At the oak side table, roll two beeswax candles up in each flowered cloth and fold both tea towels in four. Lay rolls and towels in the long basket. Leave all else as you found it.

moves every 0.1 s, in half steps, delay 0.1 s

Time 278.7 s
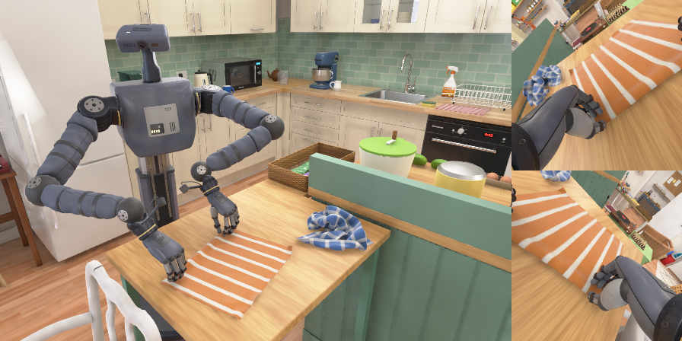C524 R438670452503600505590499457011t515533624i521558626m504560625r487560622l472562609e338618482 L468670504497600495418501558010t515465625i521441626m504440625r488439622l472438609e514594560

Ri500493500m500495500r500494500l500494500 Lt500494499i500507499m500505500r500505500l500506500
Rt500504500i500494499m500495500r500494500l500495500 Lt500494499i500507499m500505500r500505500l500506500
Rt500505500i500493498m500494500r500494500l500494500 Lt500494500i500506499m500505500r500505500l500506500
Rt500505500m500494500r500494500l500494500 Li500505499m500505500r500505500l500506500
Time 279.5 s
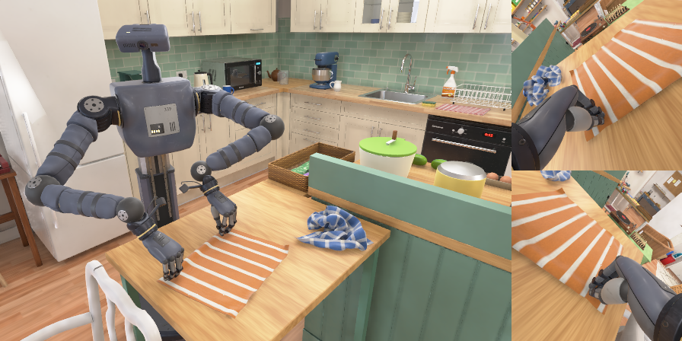C524 R438670452503600505590499457000t515541625i522550626m504548626r487547622l472549610e338618482 L468670504497600495418501558000t515458626i522449626m504451626r487452622l472451610e514594560

Rt501512496i499494498m501496498 Lt503470487i497517492m501508496
Rt502522490i498488495m501493496 Lt504468485i497519491m501509496
Rt504530485i497482492m501491495
Ri498482492 Li496518492
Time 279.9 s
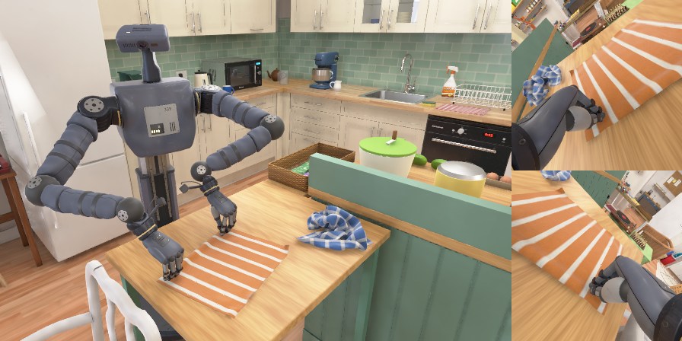C524 R438670452503600505590499457000t515545624i522551626m503546625r487547622l472549610e338618482 L468670504497600495418500558000t514452624i523449626m504452625r487453622l472452610e514594560

Rt504526487 Lt504472487
Rm502494497
Li497520491
hold
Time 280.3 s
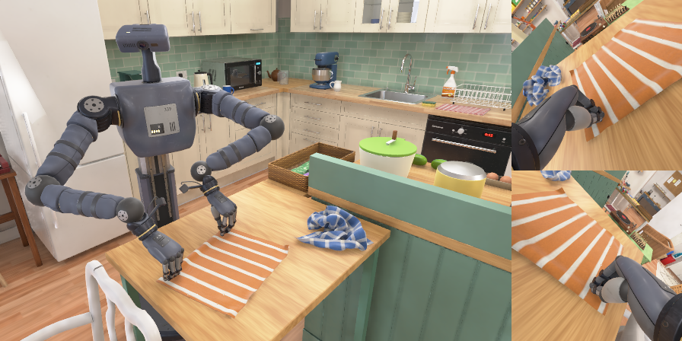C524 R438670452503600505590499457000t514547623i520552626m504545625r487547622l472549610e338618482 L468670504497600495418500558000t514452624i522448626m504452625r487453622l472452610e514594560

R500496500 L500496500
R501488499499500499500m501494496 L500490500499500499500
R503480497497500497500 L501482499499500496500
R503472497497500497500 L504474499499500496500
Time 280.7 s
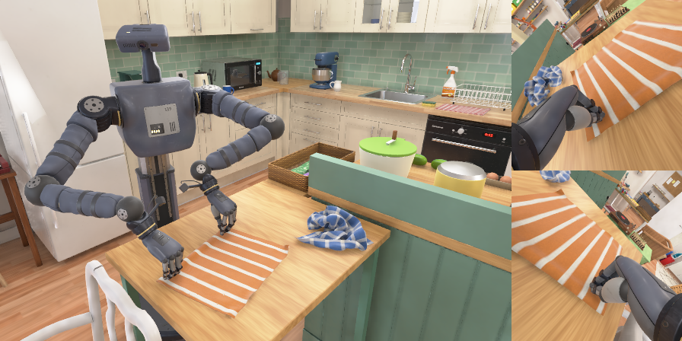C524 R438669452504600504590498457000t515547623i520553626m504545625r487547622l472549610e338618482 L468669504498600495418501558000t514452624i523448626m504451625r487453622l472452610e514593560

R504470496499500496500 L504468499499500496500
R507468496497500494500t500496501i501497499m499504501r500502500l500501500 L506468497497500494500
R509468495497500494500t500495501i501499500m499506501r500504500l500504500 L510470496496500496500t501505500i498501499m500498500r500496500l500496500e501480499
R510470493497500494500t499496500m499505501 L511472495496500496500e506474500
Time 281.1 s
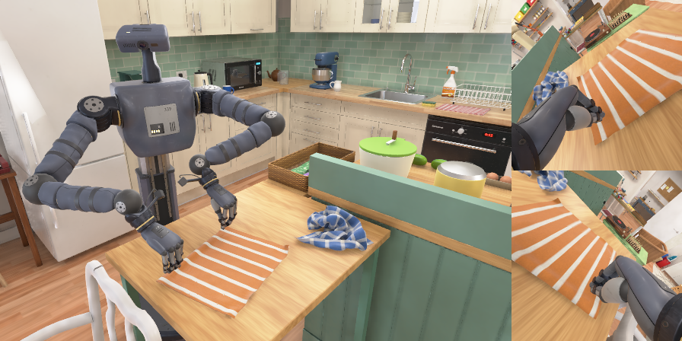C524 R440661451508600502590494457000t515545624i521554627m504547625r487548622l472550609e337616481 L470661503502600492419506558000t514453624i522448626m504451625r488452622l472451610e515589559

R511474495t499499499i500497499 L511474495497500494500i499502499
R511476495499500496500t500502499 L510478493499500496500t501493497i499507498m500501499r500499500
R510480496499500496500t501504499i500497499m500499500e503490494 L510482493497500497500t501494498i500506499
R509486497 L507486496t500498499i500504499m500499500
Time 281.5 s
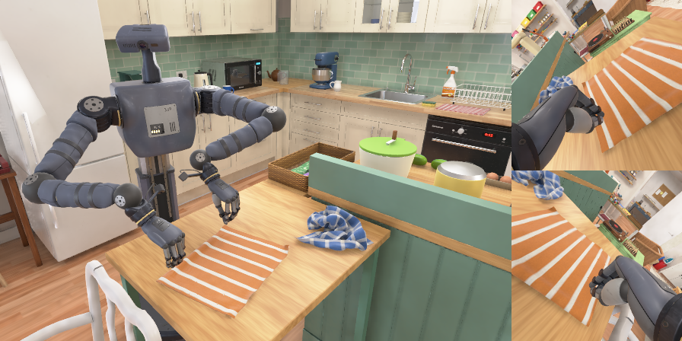C524 R442656450511599501590491457000t514543623i522552626m503550626r487550622l472553610e338615480 L472656501505599491419509558000t514455624i521447626m504451625r488449622l472448610e515586559

R506492497499500499500 L504492499499500499500t500499500i500503499
R501498499m500499499 L501496499t500499499
Rt501502499
Li500501500m499499501
Rt501503499
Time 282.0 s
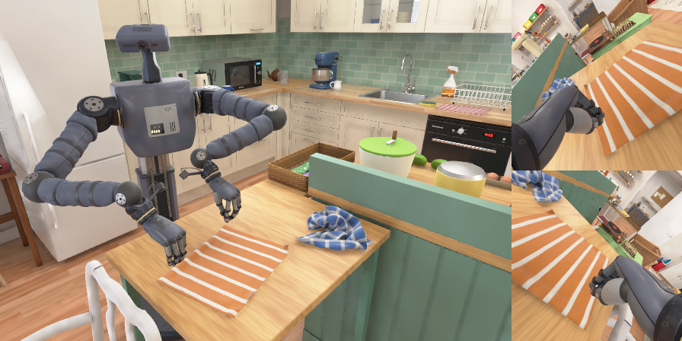C524 R443655449511599500590490457000t514543624i522552626m503550625r487551622l472553610e338614480 L473655501506599490419511558000t514457624i522449626m504450625r488449622l472448610e516584560

Rm501499500 Lm500500501
Lt500497499m500501500
hold
Lm500501499
Rm500499499
Lt501497499
Li499502499m501501500
hold
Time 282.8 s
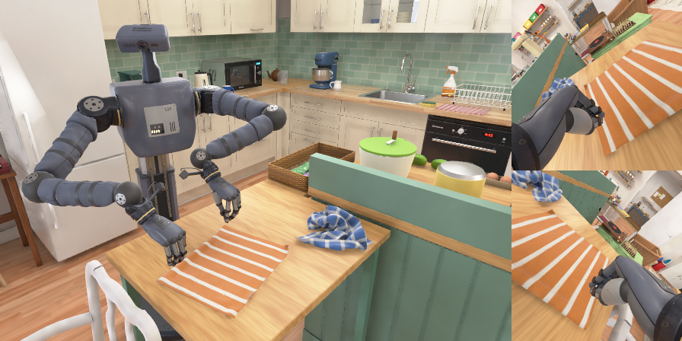C524 R443655449511599500590490457000t515543624i522552626m504550625r487551622l472553610e338614480 L473655501506599490419511558000t514457624i522448626m503450625r488449622l472448610e516584560

hold
Rt500499500i500501500m500503500r500504500l500504500 L504500496500506500500t500501500i500498500m500497500r500496500l500496500
Rt500487501i501515502m500512501r500515501l499512501 L512498492500512500500t500513501i501485502m500488501r500488501l499487501
Rt500476500i500518500m500522501r500520501l499520501 L519496485500520500500t500524501i501479501m500478501r500477501l500478500
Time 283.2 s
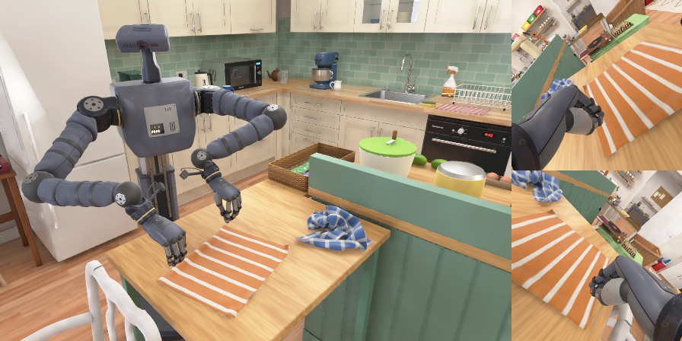C524 R443655449511599500590490457000t515540624i522556627m504554625r487556622l472558610e338614480 L474655500505599489422511561000t514460624i522444626m504446626r487444622l472443610e517584561

Rt500476500i499519500m500517500r500520500l500519500 L523494478501530501500t500524500i500480499m500477500r500482500l501480499
Ri499514498m500514499r500512499l501511499 L528496474501534501500i499487498m500486499
Ri499508499r500507499l501507499 L529496473500534500500i499494499m500494499r500494499l501494499e519476529
R500500503500504500500t500498500m500505500l501504499 L526498472500534500500t501502500l500497500
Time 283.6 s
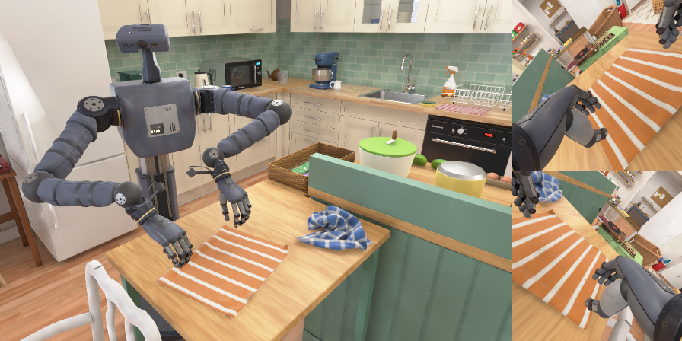C524 R443655449511599500590490458043t515517624i521576626m504574625r487576622l472576610e338614480 L480654494502599489439510579044t514483624i522423626m504424625r487426622l473423609e521579567

R501500507500512500500t500500501i500500499e500500503 L525498471501532501500t501500501i499500500
R502500514501522501500 L526498470500532503500
R504502521501530501500 L526498470499534501500
R506502524501532501500 L528500471500534500500
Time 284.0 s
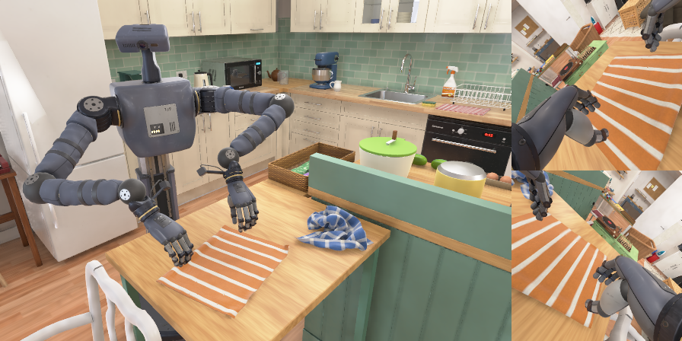C524 R443655452511599499582490444044t515517625i521576625m504576625r487577622l473579609e339616481 L485654487499599490461509592045t515483625i521423626m504424625r487423622l473421609e524576572

R508502523501534501500i500500501 L526500467500534500500
R508504523501534501500 L524502461501534501500
R508502526501534501500 L520502457501534501500
R509502527501534501500 L517504451500532500500
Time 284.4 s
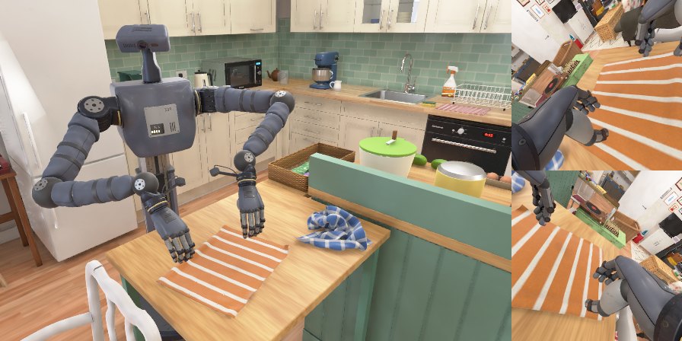C524 R445656457510600497565492424044t514517625i521576626m504576625r487577622l473579609e344621483 L490654479496600492486507599045t515483625i521423626m504424625r487423622l473421609e523573571

R509504527501534501500 L516504447500532500500e477486461
R512504527501532501500 L512506445500532500500e476502460
R513506529501530501500 L510506447501530499500e481532468
R515506530501530501500 L509508448501530499500e484560474
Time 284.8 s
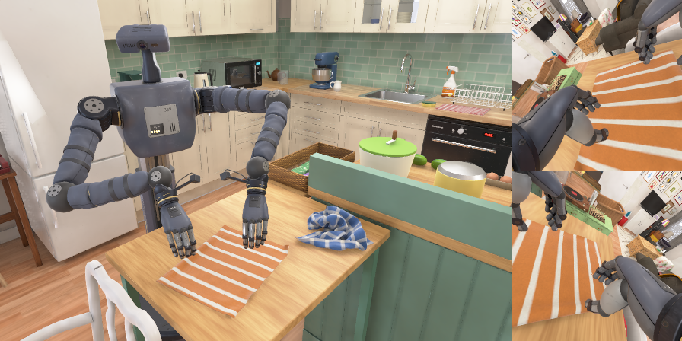C524 R447656462508600496547493412044t514517625i521576626m504576625r487577622l473579609e351625485 L493655468494600493507507599045t515483625i521423626m504424625r487423622l473421609e519572564

R517506533501532501500 L509512448501532499500e478580474
R519506537501532501500 L507518452501534499500e467578468
R520508539503534500500 L505522459501534499500e456564456
R520512536503534500500 L502526468503532497500
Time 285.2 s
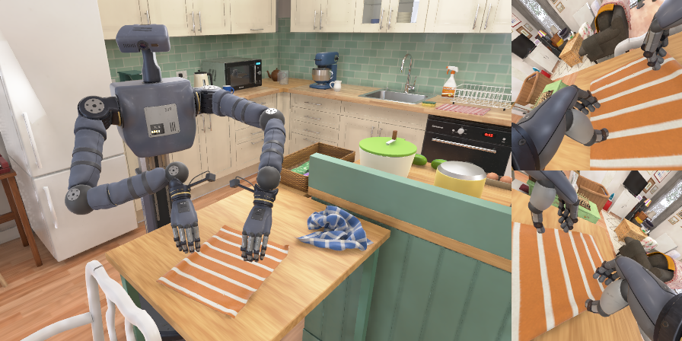C524 R452658471507600496520494402044t514517625i521576626m504576625r487577622l473579609e365630490 L494659456493600497534505594045t515483625i521423626m504424625r487423622l473421609e511590555

R517516533501534501500 L501536480503528497500
R515522527503530503500 L502542493503522497500
R508536514504524502500 L501540501503514497500
R501542504506516500500e509510516 L501530501503508497500
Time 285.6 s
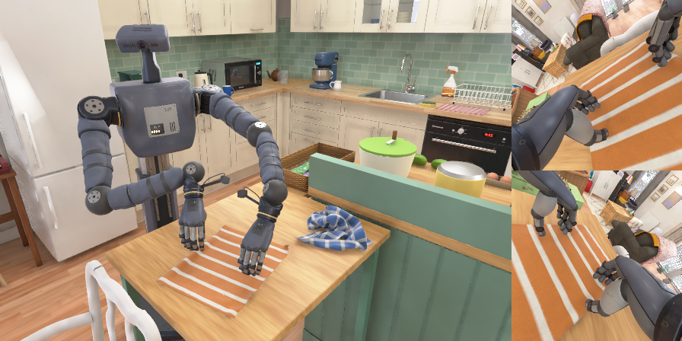C524 R455662476505600496499496400044t514517625i521576626m504576625r487577622l473579609e374633495 L494667454494600501549502587045t515483625i521423626m504424625r487423622l473421609e502597549

R500536500504510499500e501506507 L499514499
R500526500
hold
R500502500
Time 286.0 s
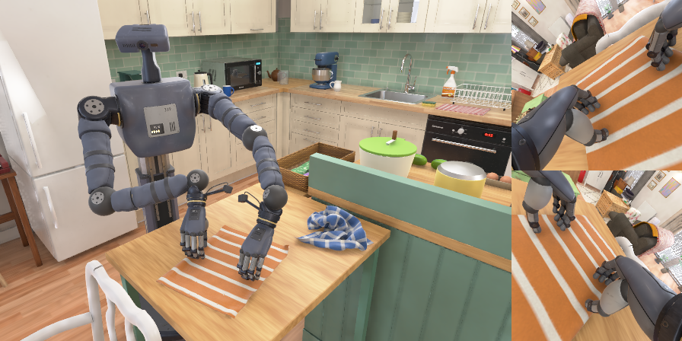C524 R455669477506600498492499400044t514517625i521576626m504576625r487577622l473579609e375635497 L494670454495600502551501586045t515483625i521423626m504424625r487423622l473421609e498600546

R500500500500500500500
hold
L500500500
hold
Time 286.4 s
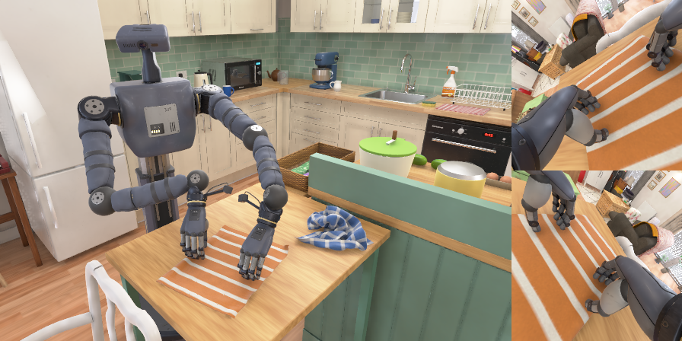C524 R455670477506600498492499400044t514517625i521576626m504576625r487577622l473579609e375636497 L494670454495600502551501586045t515483625i521423626m504424625r487423622l473421609e498600547

R500502500 L501502501
R500504500 L500506500
R500506500 L499508499
R500508500 L499508501
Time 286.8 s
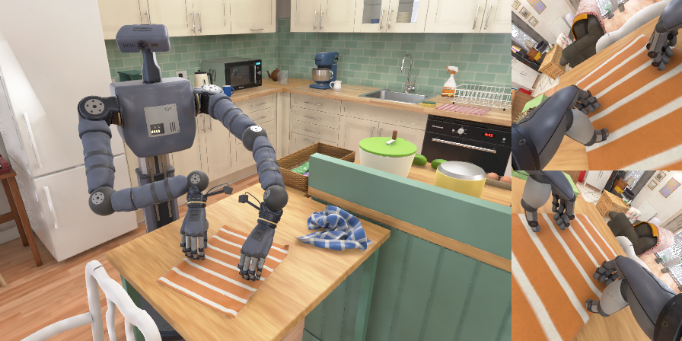C524 R455670477506600498492499400044t515517625i521576626m504576625r487577622l473579609e374636497 L494670454495600502551501586045t515483625i521423626m504424625r487423622l473421609e497600546

R500508500 L499508501
hold
Rt501500500 L500510500t501499500m500499501
Rt501500499 Lt501499499
hold
R501508499 Lm500498501
hold
